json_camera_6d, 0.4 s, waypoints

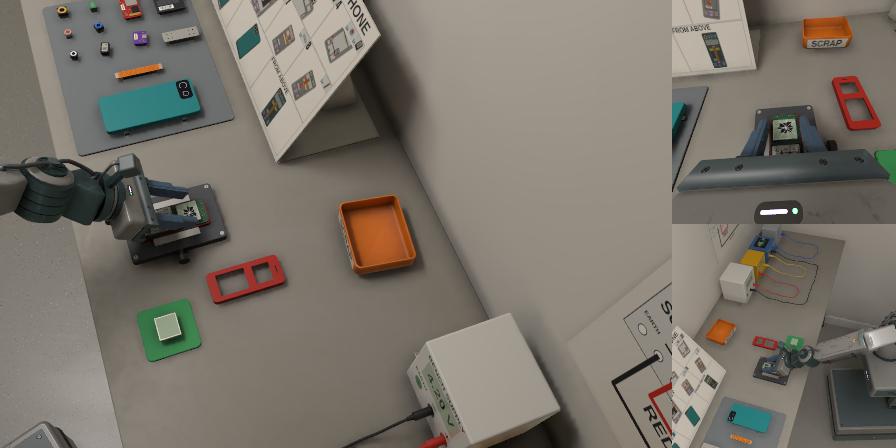R -237 -26 1052, 66 8 74, 35 84 -41, 44. Base. Camera 975, 9 -47 -88
{"arm": {"position": [-0.237, -0.026, 1.052], "rotation": [0.658, -0.537, -0.528, 0.355, 0.839, -0.412], "gripper": 0.044}, "base": [0.000, 0.000, 0.000]}

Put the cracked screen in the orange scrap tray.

{"arm": {"position": [-0.235, -0.023, 1.058], "rotation": [0.662, -0.531, -0.529, 0.354, 0.843, -0.404], "gripper": 0.044}, "base": [0.000, 0.000, 0.000]}
